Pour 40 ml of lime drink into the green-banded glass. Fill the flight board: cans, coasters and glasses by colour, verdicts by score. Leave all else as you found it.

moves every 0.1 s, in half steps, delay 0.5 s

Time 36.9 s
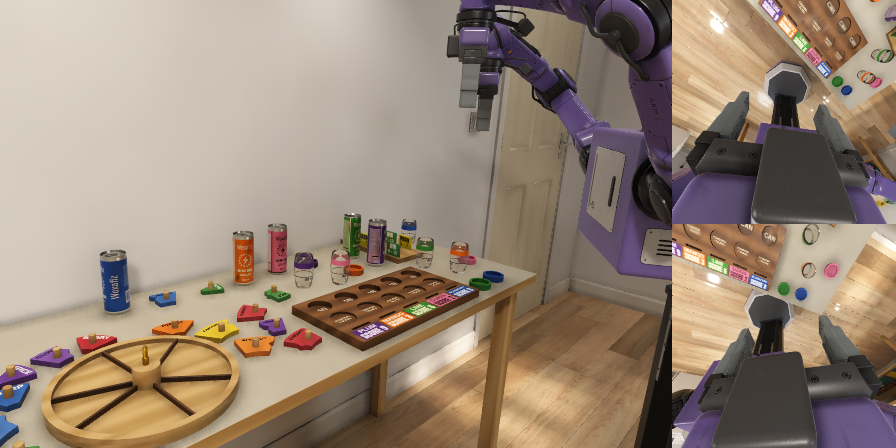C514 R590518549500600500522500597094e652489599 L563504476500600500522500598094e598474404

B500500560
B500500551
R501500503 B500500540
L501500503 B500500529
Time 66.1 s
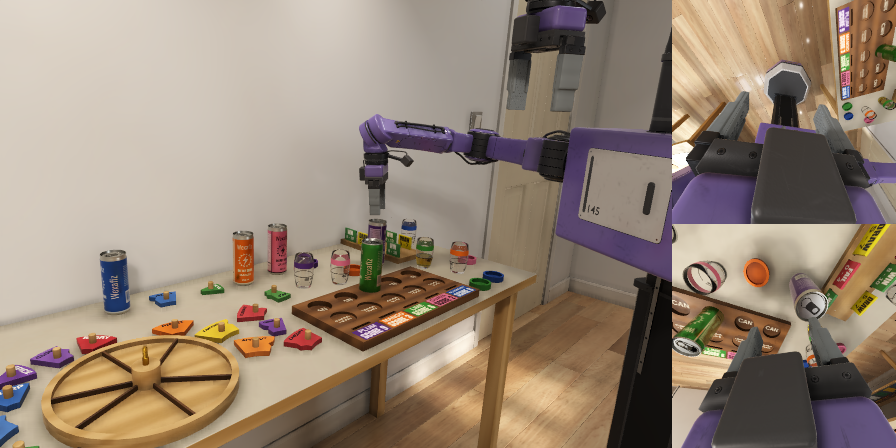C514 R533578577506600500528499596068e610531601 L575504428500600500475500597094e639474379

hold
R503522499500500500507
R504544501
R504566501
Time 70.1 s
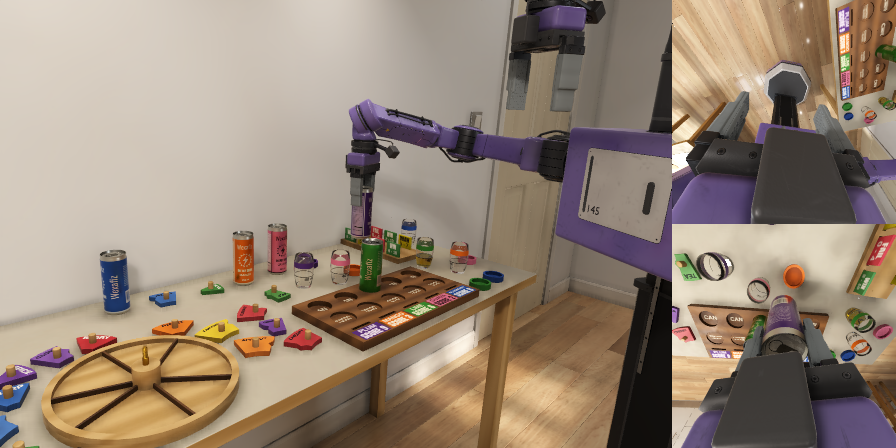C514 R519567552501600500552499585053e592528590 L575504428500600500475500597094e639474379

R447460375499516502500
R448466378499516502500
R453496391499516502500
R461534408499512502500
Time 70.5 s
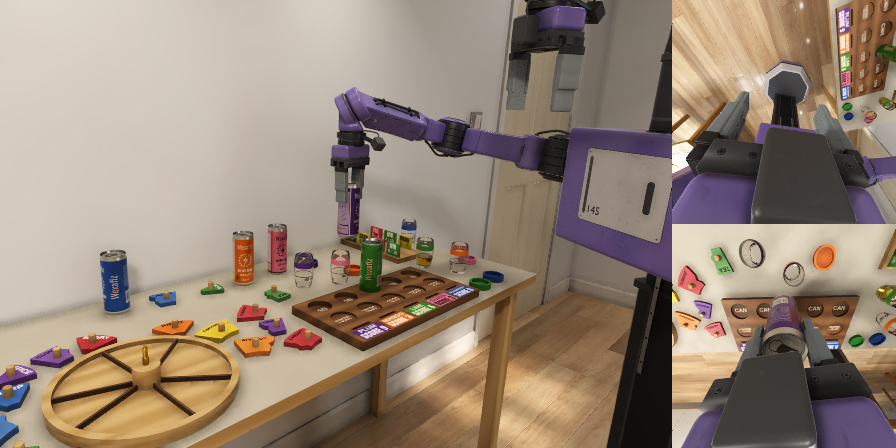C514 R510561531501600500561500579053e578523576 L575504428500600500476500597094e639474379

R474582442499508502500e483538447
R485614473e491558489
R495634497e494566515
R499638504e498564521
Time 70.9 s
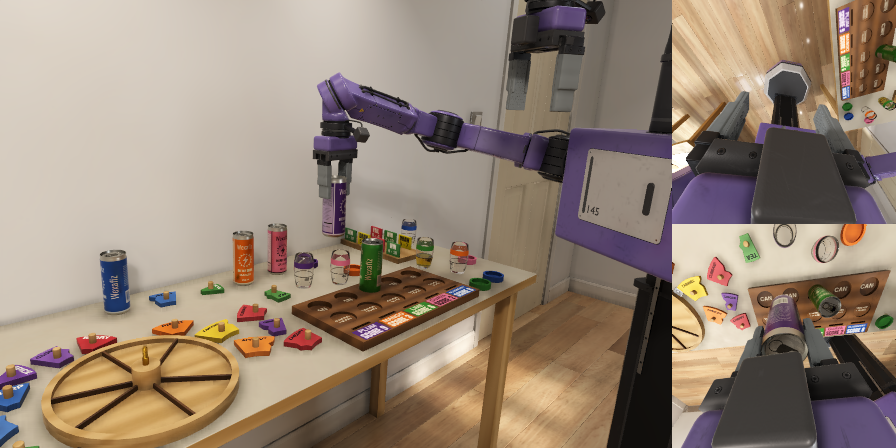C514 R501555510501600500568499573053e569518555 L575505428500600500475500597094e639474380

R501624506e497556512
R501600503e498544503
R502562501
R502530501
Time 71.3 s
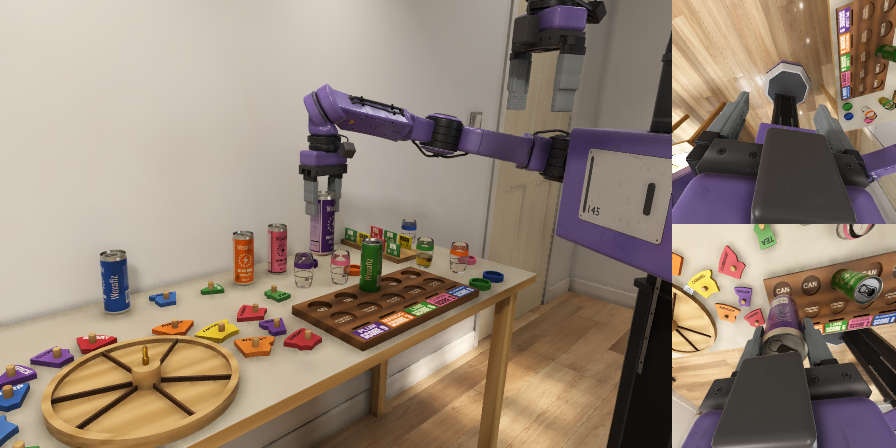C514 R496565497501600500572499569053e565522543 L575504428500600500475500597094e639474380

hold
hold
hold
hold
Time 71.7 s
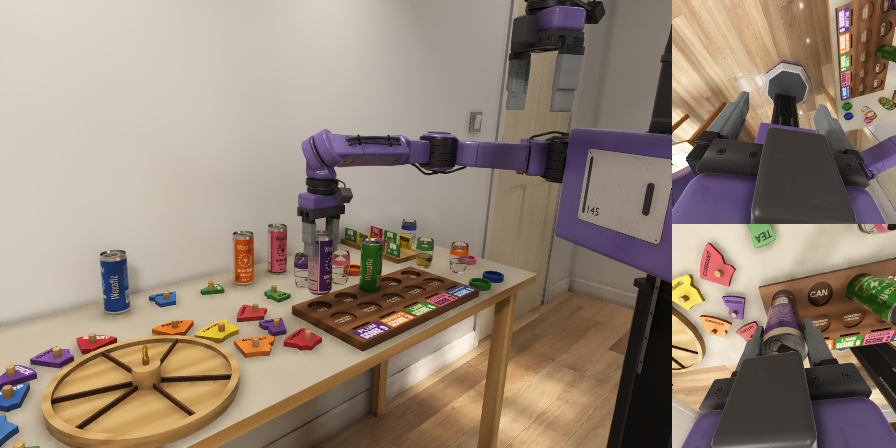C514 R495586498501600500572500569053e565532545 L575504428500600500476500597094e639474380

R503502499502500501500
R504508501
R504516501
R503522499
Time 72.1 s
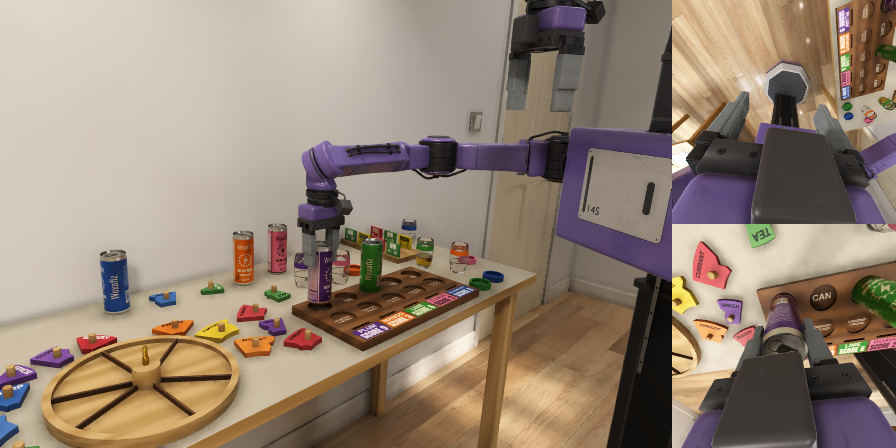C514 R495590498500600500572500569053e565534545 L575504428500600500476500597094e639474379

R501524498
R501520498
R500512500
hold
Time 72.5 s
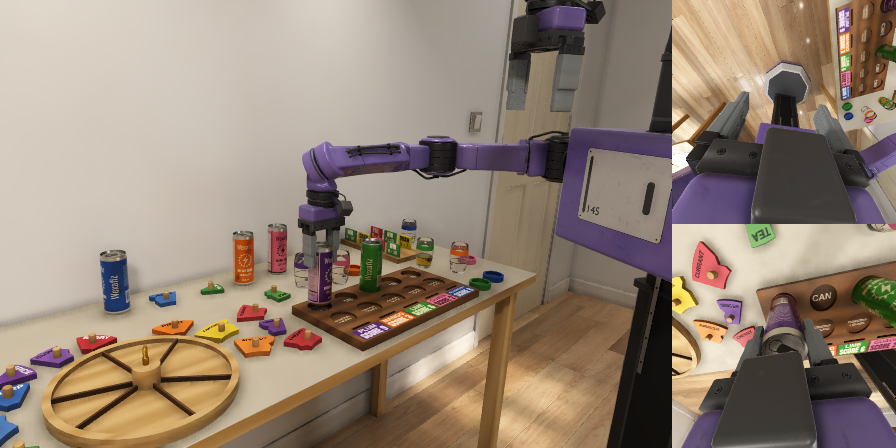C514 R496591498500600500572500569053e565534545 L575504428500600500475500597094e639474379

hold
hold
R500500500500500500515
hold
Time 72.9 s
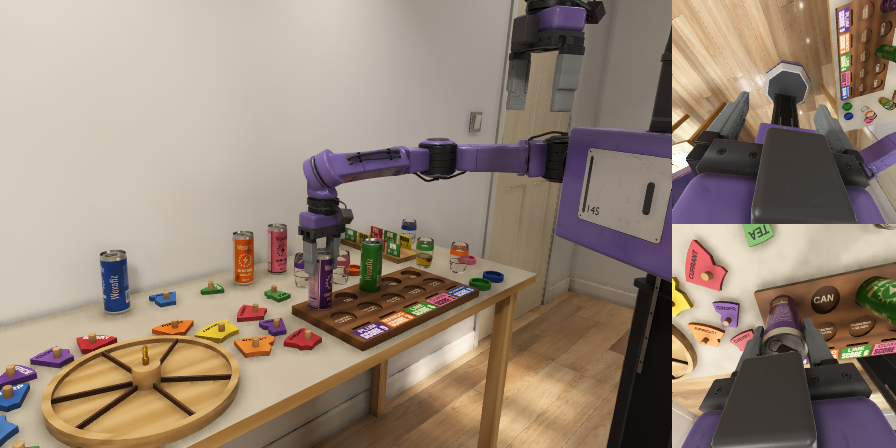C514 R496595498500600501572500569053e565535545 L575504428500600500475500597094e639474379

hold
hold
hold
hold
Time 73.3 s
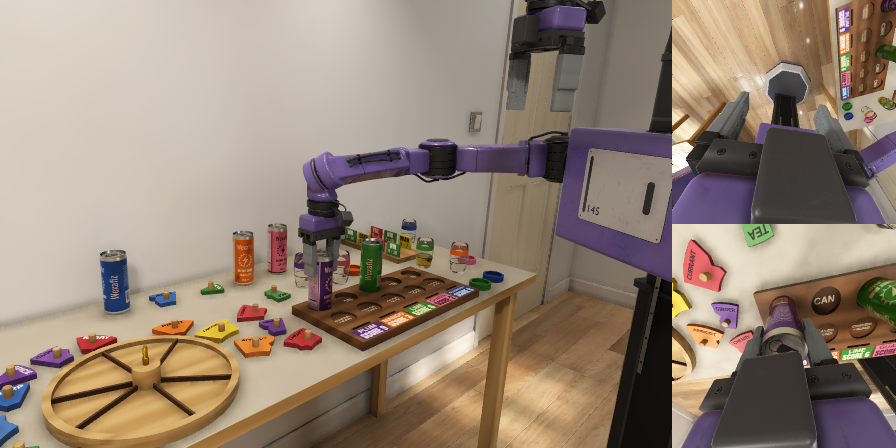C514 R496596498500600501572500569053e565536545 L575504428500600500475500597094e639474379

R502494501
R502474501
R502448501e499482504
R499420502e499472502
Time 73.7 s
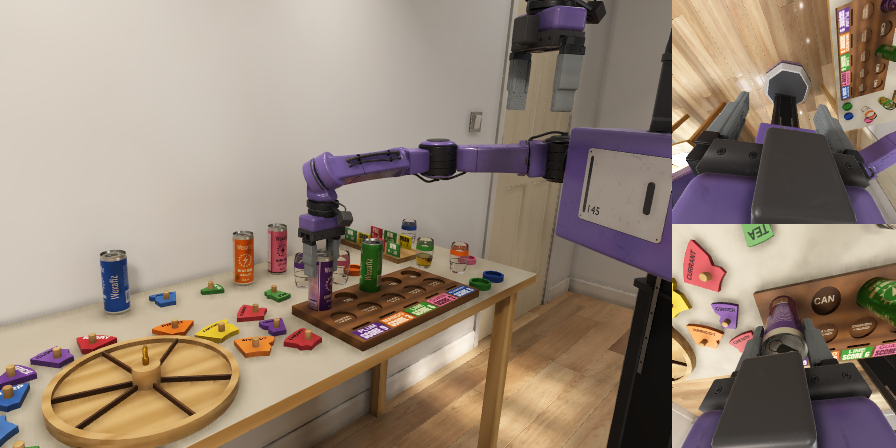C514 R496596498500600501572500569061e565536545 L575504428500600500475500597094e639474379

R499404509
R495410540503494502500
R489432577504488505500
R484466610506482506500e517492564
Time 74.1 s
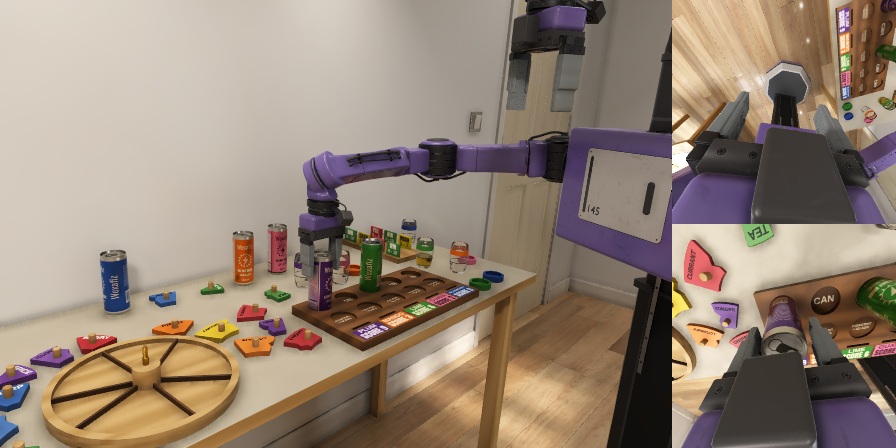C514 R496595498500600501572500569068e565535546 L575504428500600500475500597094e639474379

R481492627504482508500e520504574
R482510633506480509500e525516577
R481514635506480509500e527516574
R481514632506480509500e528516565
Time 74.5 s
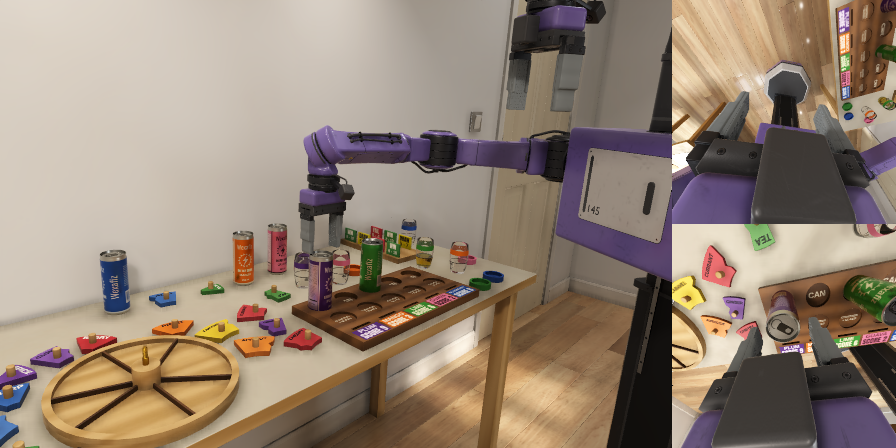C514 R496581500499600501572500570068e565529547 L575504428500600500475500597094e639474379

R481514632506480509500e527514560
R481514632508480510500e531510555
R480514634508480510500e528508551
R480512634506480509500e526508544
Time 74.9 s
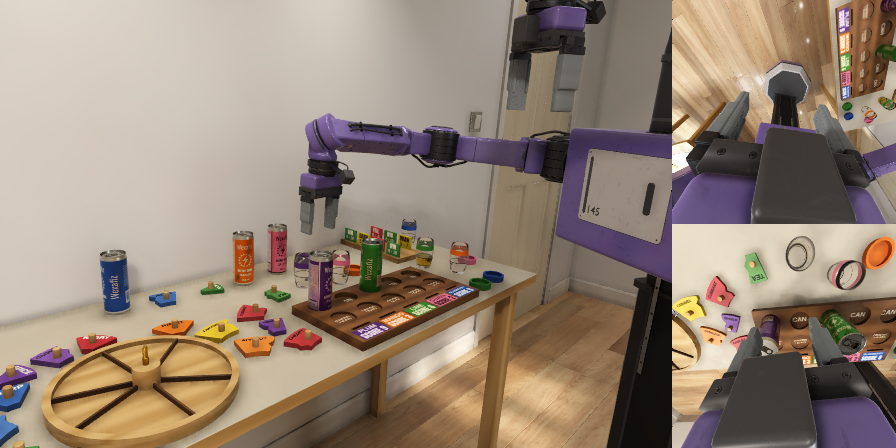C514 R493577519495600503564501577068e568529559 L575505428500600500476500597094e639474380

R480514634506480509500e527510535
R482518630506480509500e520512531
R482530623506482509500e518516524
R485562596506486506500
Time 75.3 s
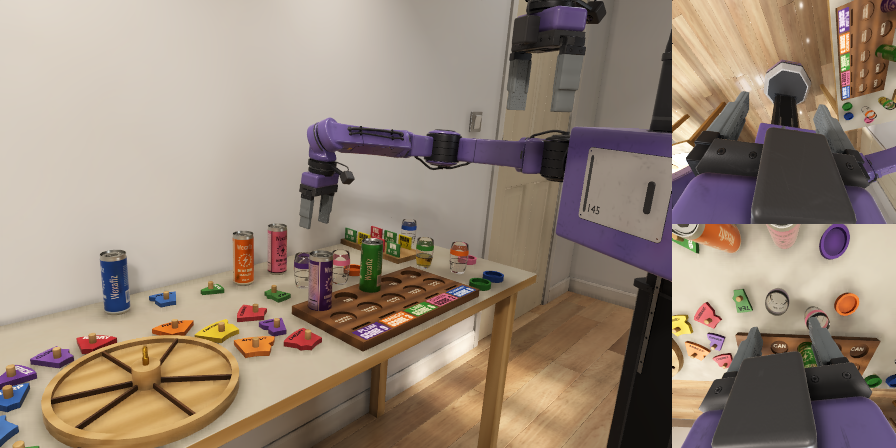C514 R489580542489599506554501584068e573531569 L575504428500600500475500597094e639474379

R490592565504490505500
R496614531
R499618512
R499600502
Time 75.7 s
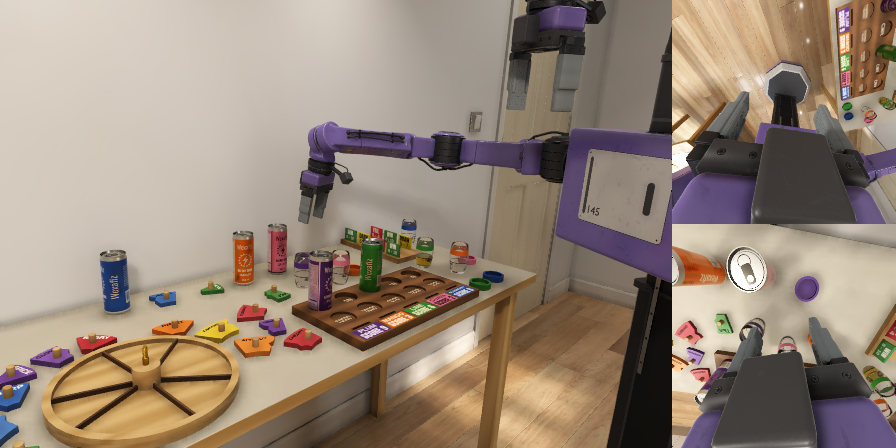C514 R486582564483598507544501590068e578533576 L575504428500600500475500597094e639474380

R500572500
R501540498
hold
R501504498
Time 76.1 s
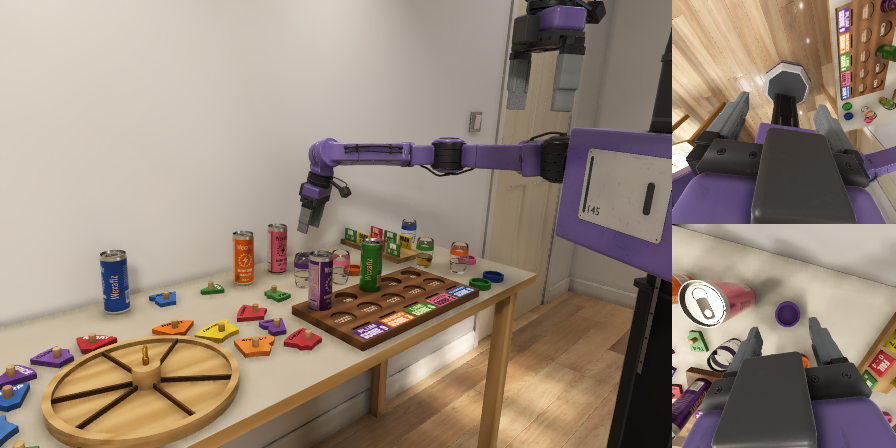C514 R484595577480598508537500593068e579537578 L575504428500600500475500597094e639474379

hold
hold
R504520501500500500504e504514501
R507538500
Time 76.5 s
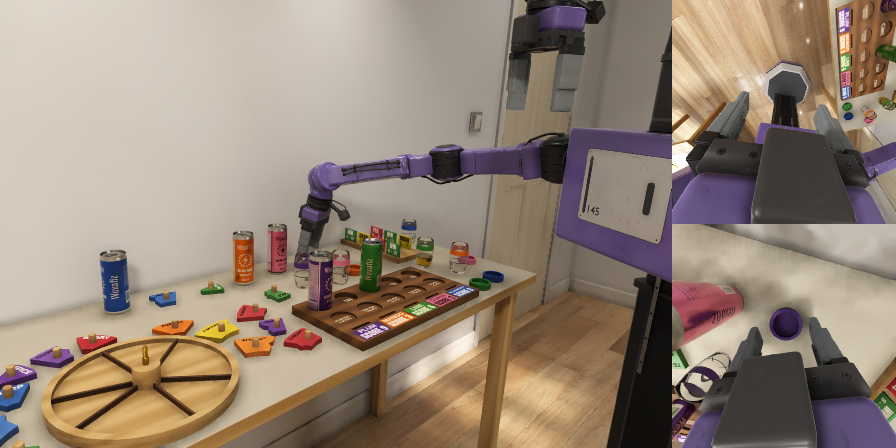C514 R484609578479597508537500593068e578542576 L575504428500600500475500597094e639474379

R507548500
R503542499
R502526501
hold
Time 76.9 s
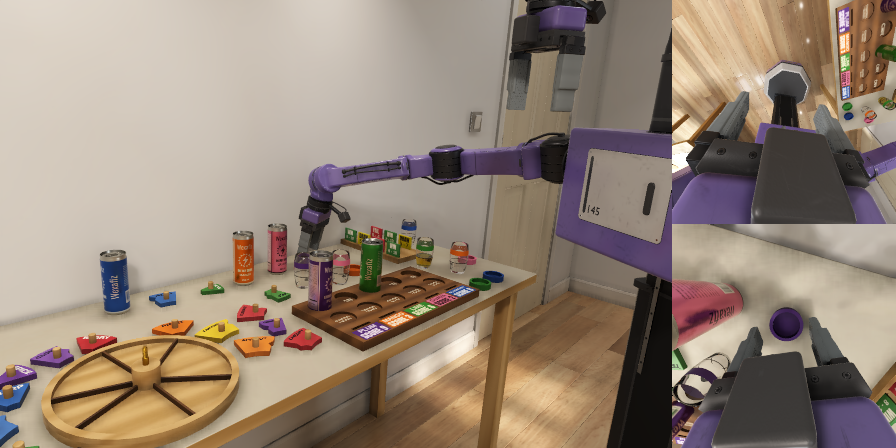C514 R484610578479597508537500593068e578542576 L575504428500600500475500597094e639474380

hold
hold
R500500500500500500494
hold
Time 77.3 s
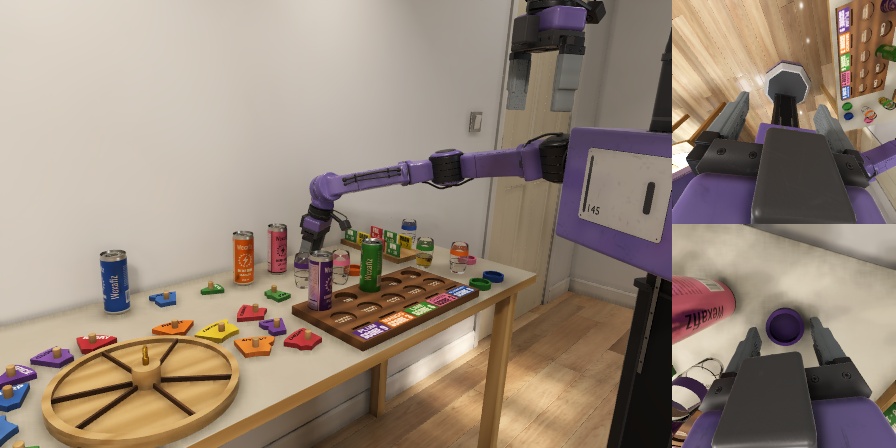C514 R485616578479597508537500593072e578545575 L575504428500600500476500597094e639474379

hold
R501500498500500500494
hold
R500500500500500500494
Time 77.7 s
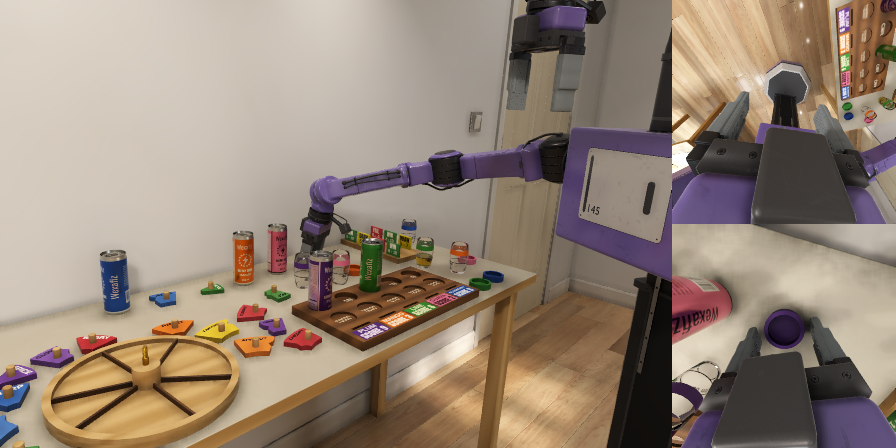C514 R485618578479597508537500593072e578545575 L575504428500600500475500597094e639474379

hold
R500500500500500500494
hold
R500500500500500500494
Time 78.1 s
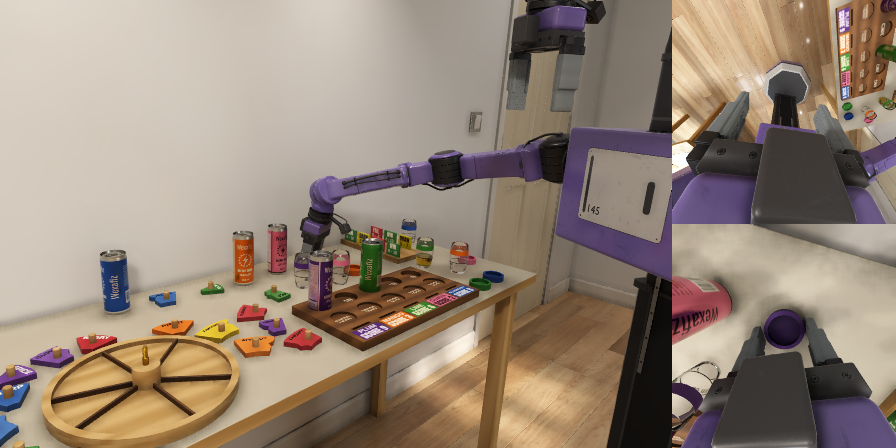C514 R485618578479597508537500593060e578545575 L575504428500600500475500597094e639474379

R500496500
R500480500
R501458498
R502426494
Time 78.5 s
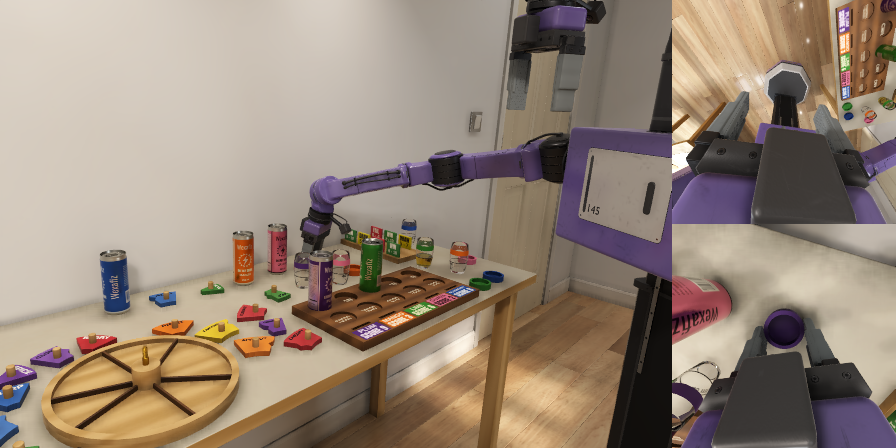C514 R485618578479597508537500593055e578545575 L575504428500600500475500597094e639474379

R505404486500502500500
R510398461502504501500e513466523
R518406435502508504500e513472523
R524426408502512504500e509478516
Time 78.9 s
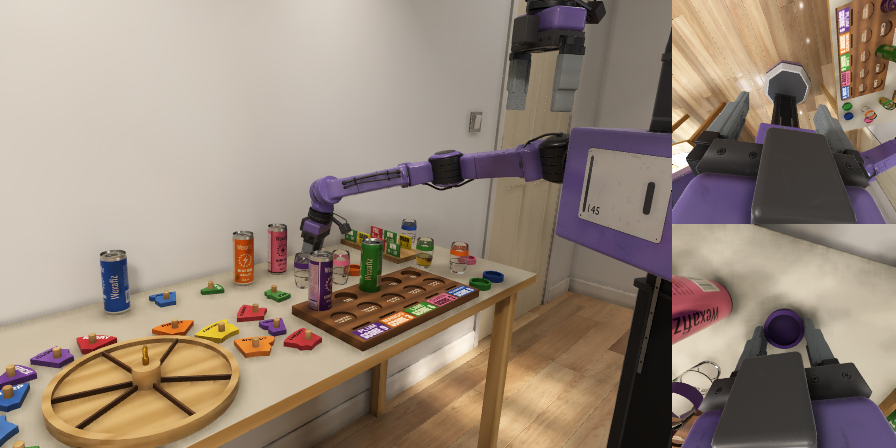C514 R485617578479597508537500593055e578545575 L575504428500600500475500597094e639474379

R529444389502516504500e506484506
R531458379502516504500
R532462374502516504500
R532464374504516505500
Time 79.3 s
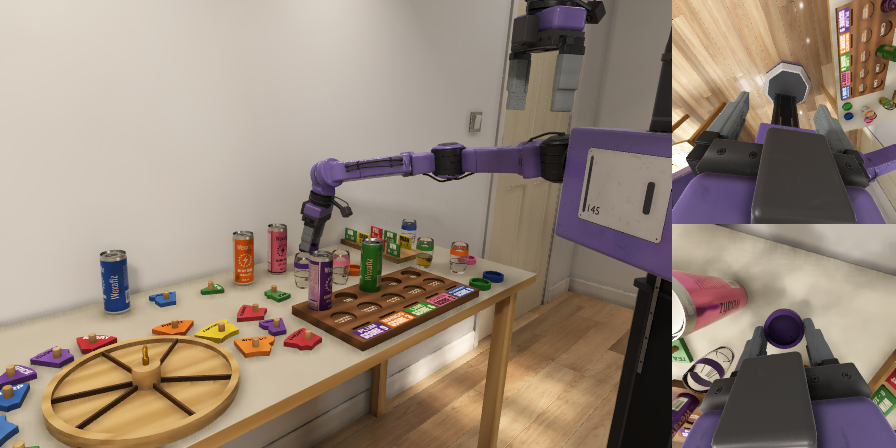C514 R486603575479597509538500592054e580539579 L575504428500600500475500597094e639474379

R532464374502516504500
R532464374504516505500e469490460
R534464375502516504500
R534464375504516505500
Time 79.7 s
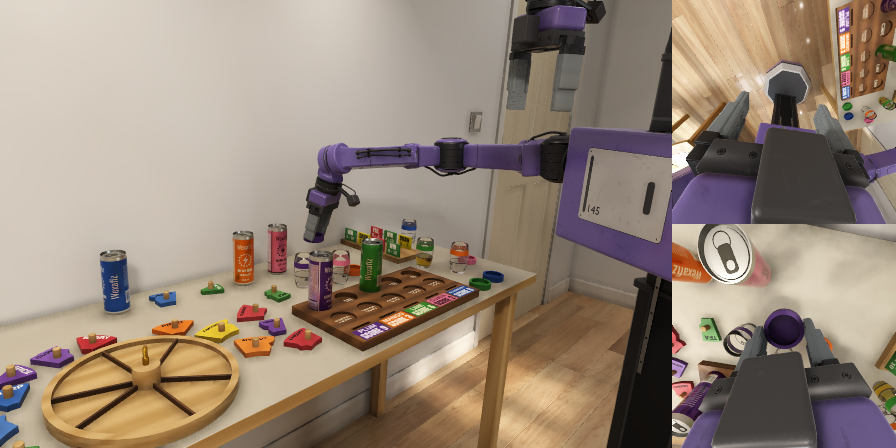C514 R490592559477597512545500589054e581536581 L575504428500600500475500597094e639474379

R532464377502516504500
R532464377504516505500e464474432
R532466377502516504500e464478425
R534470375504516505500e465480416
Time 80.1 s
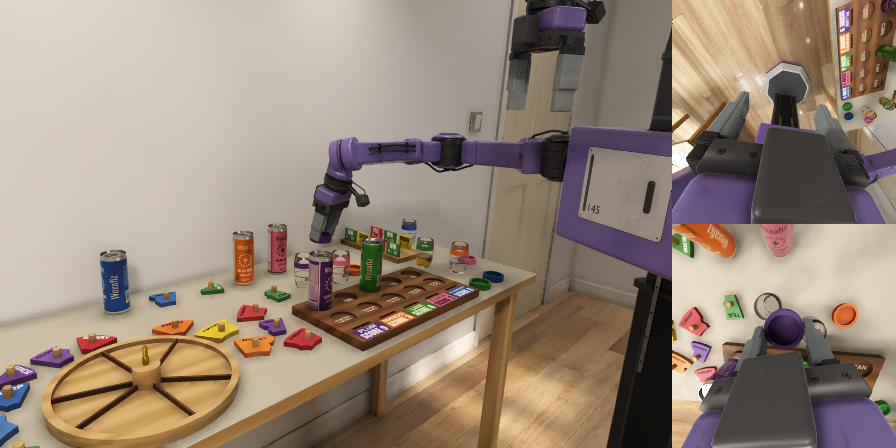C514 R495586537475596516553499585054e578533576 L575504428500600500476500597094e639474379

R532478374502516504500e468480408
R531506379502516504500
R528538391502514504500
R522576418502510504500e483524428
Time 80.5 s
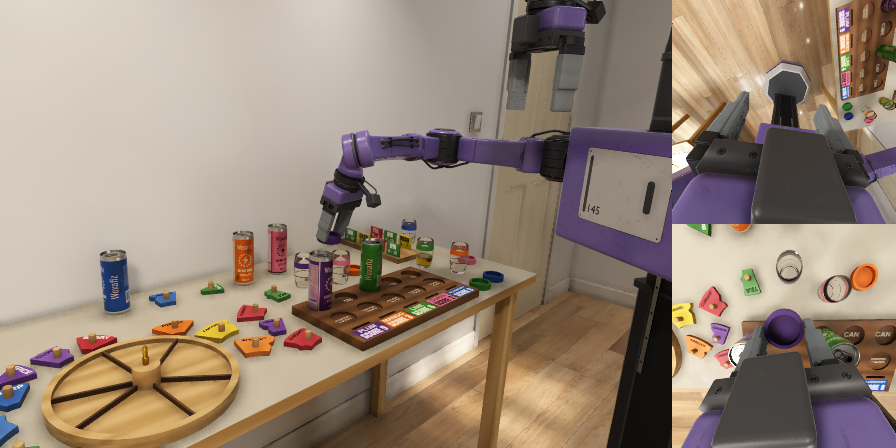C514 R501580517475595520561499579054e572530567 L575504428500600500475500597094e639474379

R514606447501506503500e488544451
R508626474e495560472
R504630491e498566482
R501616498e501558488
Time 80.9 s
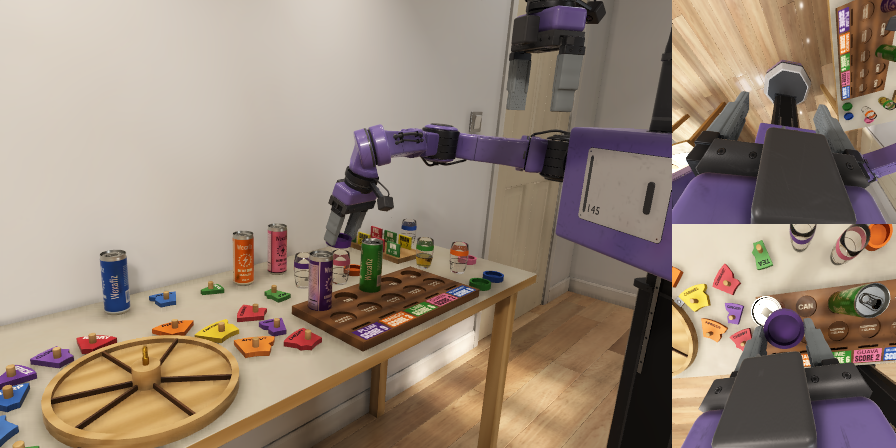C514 R506577495475594525569499573054e566527552 L575504428500600500476500597094e639474379

R500594500e502548489
R500562500
hold
hold
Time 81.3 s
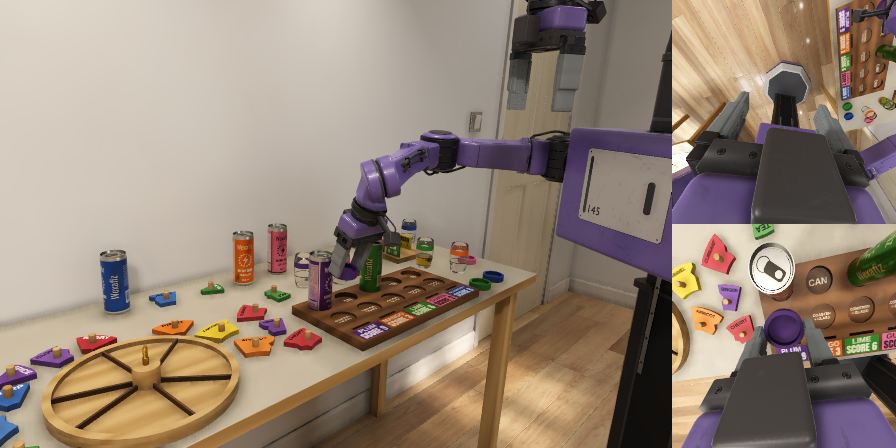C514 R509592484475593527572500569054e564532542 L575504428500600500475500597094e639474380

hold
hold
hold
R502504501
